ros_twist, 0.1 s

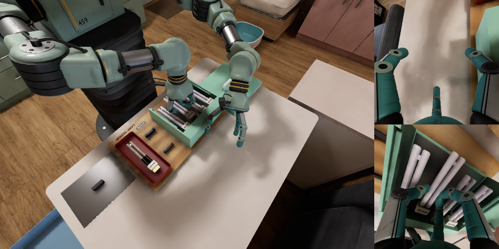R 520 8 76, 0 4 -100, -1 100 4, 16, tips 0 -23 145, 6 11 140, -5 11 140. L 723 22 76, 32 -63 -71, -89 -45 0, 124, tips 0 70 147, 60 -35 147, -60 -35 147. Base. Camera 805 -278 610, -34 39 -86, 76 65 -1

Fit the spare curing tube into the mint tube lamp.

right_twist: {linear: {x: 0.000, y: 0.000, z: 0.000}, angular: {x: 0.00, y: 0.00, z: 0.00}}
right_gripper: {position: 0.030}
right_thumb: {thumb_x: 0.000, thumb_y: 0.000, thumb_z: 0.000}
right_index: {index_x: 0.000, index_y: 0.000, index_z: 0.000}
right_middle: {middle_x: 0.000, middle_y: 0.000, middle_z: 0.000}
left_twist: {linear: {x: 0.000, y: 0.000, z: 0.000}, angular: {x: 0.00, y: 0.00, z: 0.00}}
left_gripper: {position: 0.124}
left_thumb: {thumb_x: 0.000, thumb_y: 0.000, thumb_z: 0.000}
left_index: {index_x: 0.000, index_y: 0.000, index_z: 0.000}
left_middle: {middle_x: 0.000, middle_y: 0.000, middle_z: 0.000}
cmd_vel: {linear: {x: 0.000, y: 0.000}, angular: {z: 0.00}}
